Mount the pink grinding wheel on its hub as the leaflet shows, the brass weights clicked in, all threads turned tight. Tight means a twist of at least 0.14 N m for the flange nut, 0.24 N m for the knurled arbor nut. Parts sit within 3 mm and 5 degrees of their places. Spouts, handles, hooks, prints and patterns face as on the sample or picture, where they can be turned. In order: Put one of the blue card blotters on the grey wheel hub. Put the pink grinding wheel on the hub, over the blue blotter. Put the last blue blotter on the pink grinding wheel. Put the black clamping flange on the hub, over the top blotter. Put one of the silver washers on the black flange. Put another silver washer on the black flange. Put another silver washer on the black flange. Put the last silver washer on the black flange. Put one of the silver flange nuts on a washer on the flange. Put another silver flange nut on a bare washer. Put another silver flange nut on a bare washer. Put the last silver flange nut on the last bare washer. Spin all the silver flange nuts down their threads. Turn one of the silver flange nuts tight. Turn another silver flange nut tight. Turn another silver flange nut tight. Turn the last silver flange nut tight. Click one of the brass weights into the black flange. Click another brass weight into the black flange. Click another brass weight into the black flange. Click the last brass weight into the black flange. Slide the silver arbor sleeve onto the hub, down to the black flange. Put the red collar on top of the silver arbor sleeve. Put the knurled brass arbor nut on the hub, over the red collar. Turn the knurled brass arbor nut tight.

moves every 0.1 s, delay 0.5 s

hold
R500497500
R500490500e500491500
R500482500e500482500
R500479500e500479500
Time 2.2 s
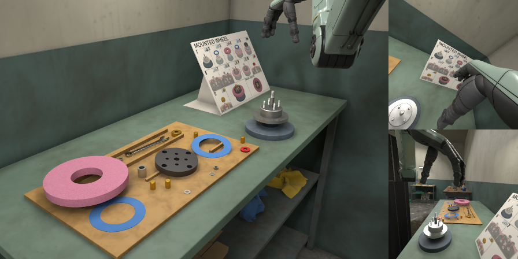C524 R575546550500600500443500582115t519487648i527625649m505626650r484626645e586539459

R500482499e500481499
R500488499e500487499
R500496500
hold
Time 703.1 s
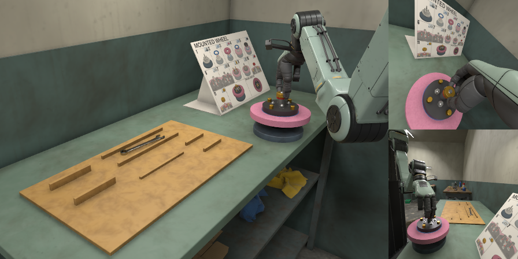C524 R576587521500600501509499600022t515535648i531579650m508572648r486552567e585567413

Rt506491500
Rt504496500i499503499m500505500r500499507
Ri499500500r501499506
Rr501499505
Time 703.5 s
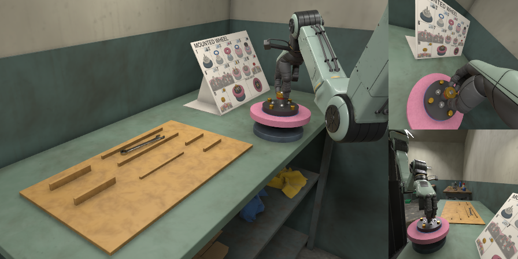C524 R575587521500600500509500600027t513532648i531581650m508577649r486552567e584566413

Rr500499503
Rr500499502
hold
hold
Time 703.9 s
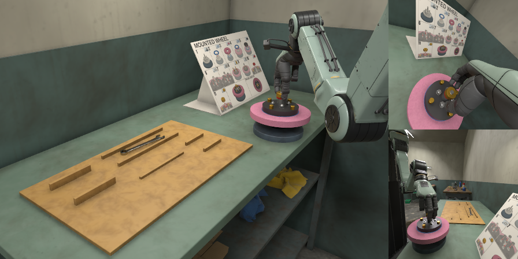C524 R574587521500600500509500600046t518523648i531589650m508588649r486550573e584566413

hold
R497499500t501502501i500497500m500499501
R494499500499500500500t501504501i500494500m500496501
R495499500t501505500m500496500
Rt500506500i500494500m500494500
Rt500505500i500494500m500494500
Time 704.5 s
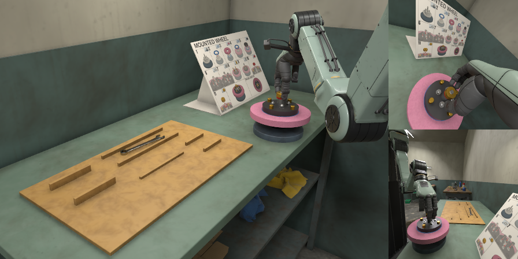C524 R575587521500600500509500600045t519524648i530588650m508588649r487548580e584566413

Rt500504500i500494500
Rt500505500i500494500m500498500
Rt500501500i500494500m500500499
Ri500497500
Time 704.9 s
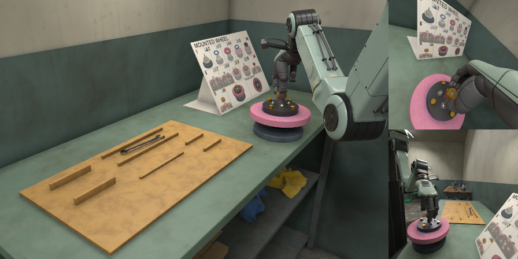C524 R573587521500600499509501600036t520528649i530583650m508585650r487548580e584566414

Rt501514496i499493497m500492497r500500498
Rt502526492i498489496m500486496r500500496
Rt502524492m500488496
Rt502527492i498488496m499487496r500500496
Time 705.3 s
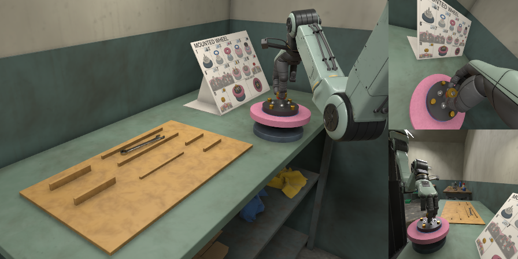C524 R573587521500600499509501600027t520532649i531576650m508581650r487548580e584566414

Rr500500497
Rt502526492r500500497
Rm500487495r500501497
hold
Rr500501497
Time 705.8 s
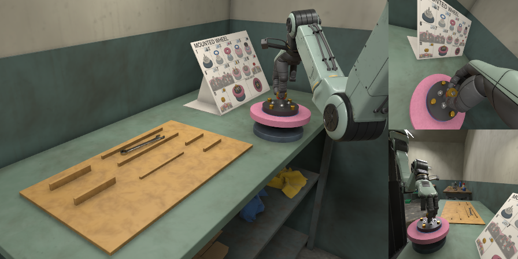C524 R573587521500600499509501600024t520534648i531575650m508580650r487548576e584566414

hold
Rr500501497
hold
R500500500500501500500
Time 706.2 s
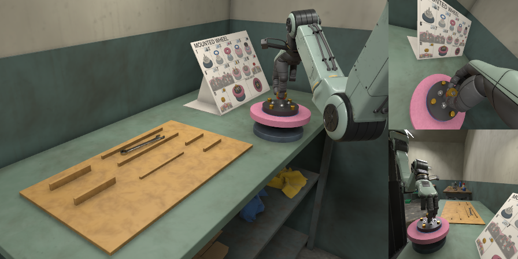C524 R573587521500600499509501600023t520534649i531575650m507580650r487548573e584566413

R500500500500507500500t501526491r500502499
R500500501500512500500
R501500501500509500500
R501499500
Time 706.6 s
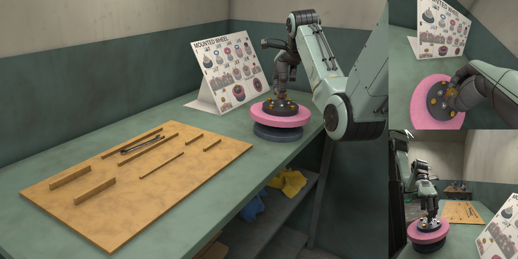C524 R573587521500600499509501600023t520534649i531575650m508580650r487550569e584566413

Rt503527491i498488496m500486495
Rt504530489i498486495m499484494
Rt504534487i498485494m499482493
Rt504535486i498484494m499481492
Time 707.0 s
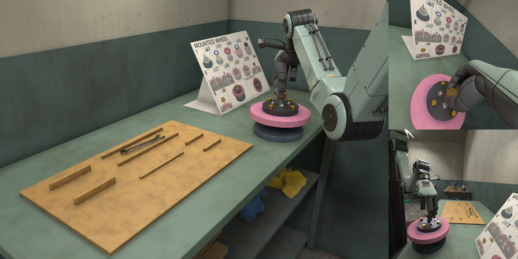C524 R573587521500600499518501598023t519534649i530574650m508580650r487552567e582566414

hold
hold
R502499500500507500500
R502499500500512500500
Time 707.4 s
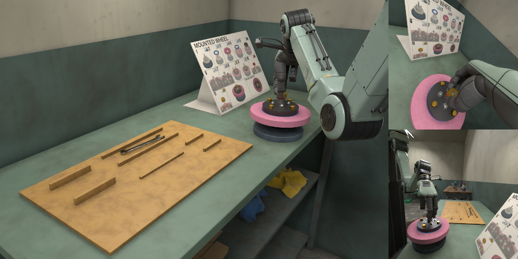C524 R572587521500600499521501598022t519535648i531573649m508580650r487552567e582566414

R502499500500509500500
hold
hold
hold
hold
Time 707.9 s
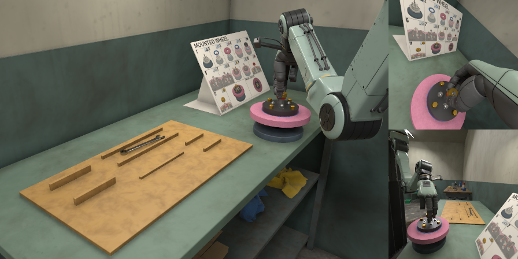C524 R572587521500600500528500596020t520536648i532572649m508580650r487552567e582566414

R503499499500508500500
R504499499500515500500
R504499499500511500500
Rt507534486i496488495m498479491
hold
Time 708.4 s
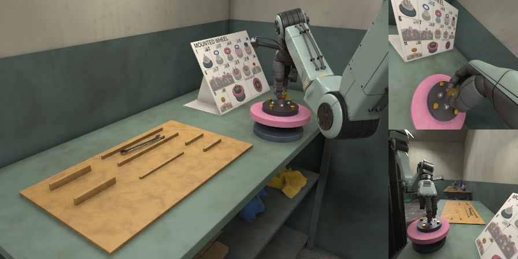C524 R572587521500600500532500595020t519536648i532571649m508580650r487552567e581565414

hold
hold
R505499498500509500500
R505499498500516500500
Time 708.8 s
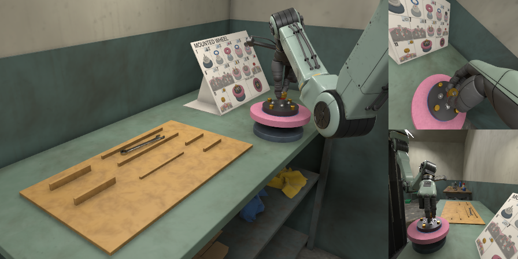C524 R572587521500600500544500590020t517536648i532570649m509581650r487552567e579565415

R505499498499512499500t509534486i498487495
hold
hold
R506499497500502500500
hold
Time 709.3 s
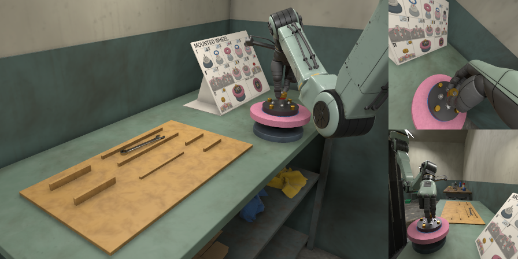C524 R572587521499600500548500588020t517537648i530571649m507581650r487552567e579565416

hold
R506499497499510500500t502531487m500480492
R506499497499516500500t498528488m500480492
R506499496500512499500t498530488i498487495m499477492
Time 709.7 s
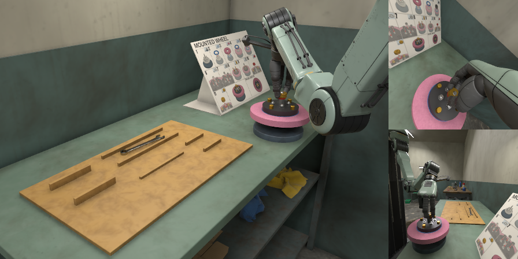C524 R572587522500600500556500583020t517537648i531570649m508582650r487552567e577564417

Rt499530487m498478492
R507499494499502500500
hold
hold
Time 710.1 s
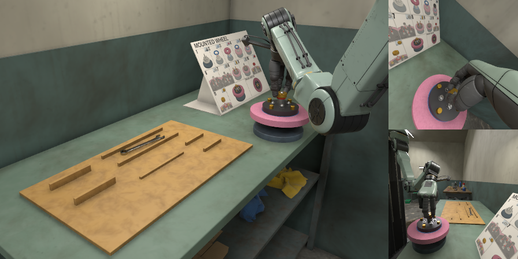C524 R572587522500600500558500582015t525541647i530569648m507581650r487552567e577563418

Ri498490496m499477491
hold
hold
hold
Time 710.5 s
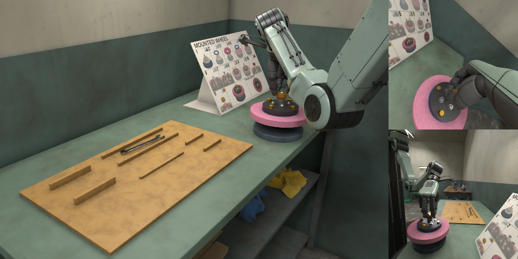C524 R572587523500600501568499574006t528547645i530564647m508581650r487552567e575562419

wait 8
R502498498500500500500
hold
Rt495524489i497491496m499478491
Ri497489496
Rm500479491
R500499498500500500500t495523489i498487495
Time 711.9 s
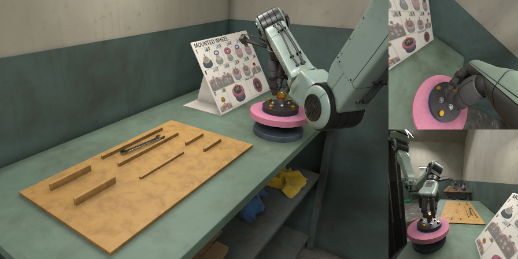C524 R572587523500600501567500574005t529547646i530562647m508580650r487552567e575562419

Rm500478491
hold
Rm498480491
Ri497488495
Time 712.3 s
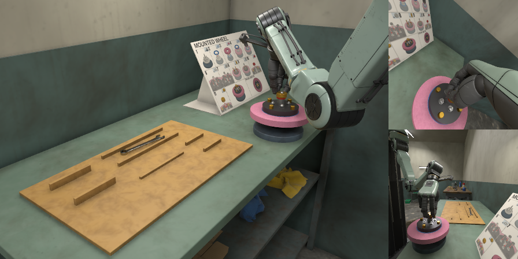C524 R572587524500600501567499574001t529551644i530564648m507577650r487552567e575562420

Rt496519490i498490496m498482492
Rt494502497i500502500m500492496r500498504
Rt492479502i502520502m500508498r500499506
Rt491468503i502525502m500515499r500496509
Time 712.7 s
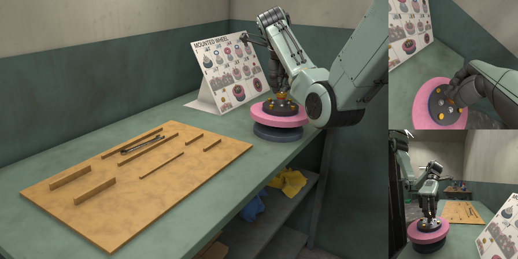C524 R572586524499600502567499574000t528552644i530565648m509574650r487552567e575562420

Rt491465505i501523502m500515500r500498508
R501501498t493473503i500511501r500499506
Rt498493501i499503500m500502500
Rt500503500
Rt502507500i500499499m500499500
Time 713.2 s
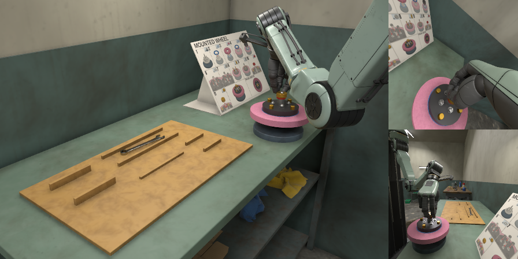C524 R572586524499600502567499574003t527551643i530570649m508576650r487550571e575562420

hold
Ri500499500
hold
Rt500501500i500499500
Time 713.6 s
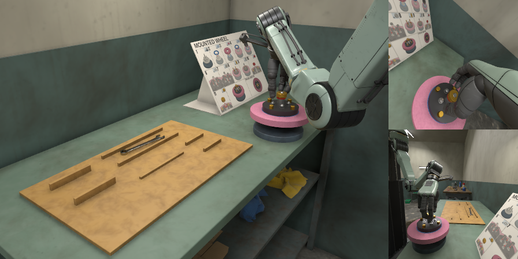C524 R572586523500600501567499574057t518515648i531592651m508591650r487548579e575562420

hold
hold
hold
hold
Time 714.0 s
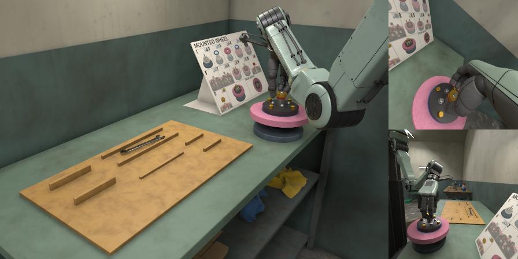C524 R572586523500600501567499574050t519521648i531591650m508590650r487549579e575562420

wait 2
R504502494498491499500
R507504489497480499500
R506503489498475500500
R504501492500474500500
R502501496500474500500
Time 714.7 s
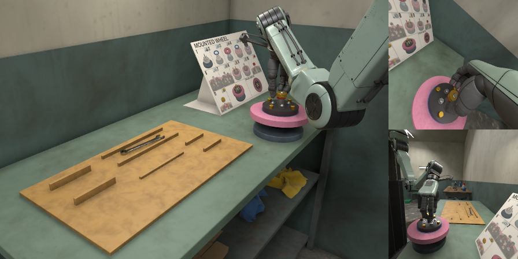C524 R572586523500600501567499574048t519522648i531590650m508590650r487549579e575562420

R500501499500476500500
R500500500500485500500
hold
hold
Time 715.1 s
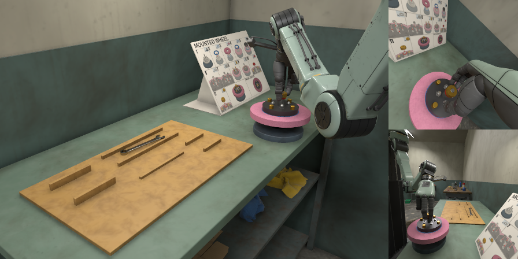C524 R574587519501600498542501591048t519522648i531590650m508590650r487549579e579565415

hold
hold
hold
hold
